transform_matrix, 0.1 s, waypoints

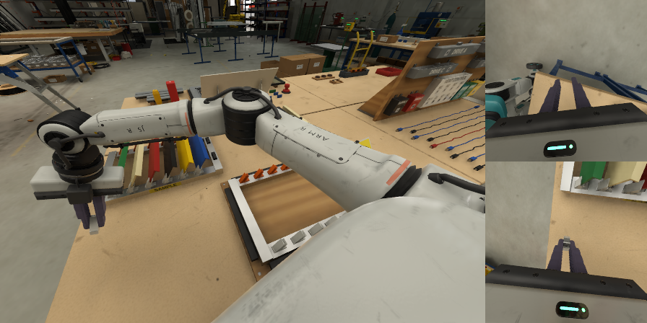R 514 152 94, 6 36 -93, -18 -91 -37, 15. L 390 350 168, 0 0 -100, 97 22 0, 29. Base. Head -34 43. Camera 138 -46 486, 60 -41 -68, -57 -82 0
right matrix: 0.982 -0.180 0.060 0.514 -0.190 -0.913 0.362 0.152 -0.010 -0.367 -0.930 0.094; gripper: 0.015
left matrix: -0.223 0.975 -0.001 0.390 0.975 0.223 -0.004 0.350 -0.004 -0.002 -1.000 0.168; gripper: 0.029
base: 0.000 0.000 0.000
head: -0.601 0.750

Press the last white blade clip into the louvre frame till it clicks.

right matrix: 0.914 -0.402 0.047 0.498 -0.396 -0.865 0.308 0.042 -0.083 -0.300 -0.950 0.104; gripper: 0.000
left matrix: -0.224 0.975 -0.007 0.391 0.975 0.224 0.005 0.350 0.007 -0.005 -1.000 0.167
head: -0.599 0.750
